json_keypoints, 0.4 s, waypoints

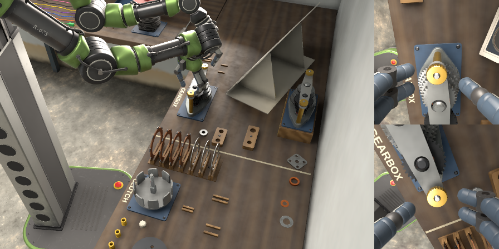R 518 91 966, 2 -1 -100, 85 -53 2, 47, tips 0 -33 145, 12 32 146, -12 32 146. L 560 253 964, -2 1 -100, 93 -38 -2, 49, tips 0 34 146, 12 -33 147, -12 -32 147. Base. Camera 609 -948 1863, -7 69 -72, 100 9 -1
{"right": {"points": [515.6, 91.9, 1085.6, 490.0, 108.7, 964.9, 546.6, 72.9, 966.5], "thumb": [0.0, -32.5, 145.0], "index": [11.5, 31.5, 146.0], "middle": [-11.5, 31.7, 146.1]}, "left": {"points": [563.1, 252.3, 1083.7, 592.2, 240.0, 962.9, 528.1, 266.0, 964.6], "thumb": [0.0, 33.8, 145.6], "index": [11.5, -32.8, 147.1], "middle": [-11.5, -32.0, 146.8]}, "base": [0.0, 0.0, 0.000]}

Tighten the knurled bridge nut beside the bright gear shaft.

{"right": {"points": [502.2, 83.3, 1101.3, 488.7, 109.5, 979.9, 546.8, 72.3, 985.2], "thumb": [0.0, -34.0, 145.1], "index": [11.5, 32.4, 147.0], "middle": [-11.5, 31.9, 146.0]}, "left": {"points": [521.0, 292.6, 1125.3, 550.4, 280.2, 1004.4, 485.4, 306.6, 1006.3], "thumb": [0.0, 34.3, 145.6], "index": [11.5, -33.4, 147.0], "middle": [-11.5, -33.1, 147.3]}}
